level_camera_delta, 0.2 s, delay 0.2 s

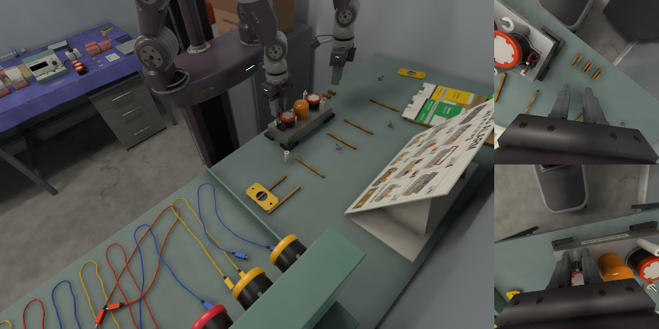R 41 531 693, 0 100 0, 78 0 63, 23. L 268 518 830, 0 100 0, 44 0 90, 26. Base. Camera 618, -10 75 65, 99 13 0

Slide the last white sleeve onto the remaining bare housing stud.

R500484500500500500500 L500500500 B500500500
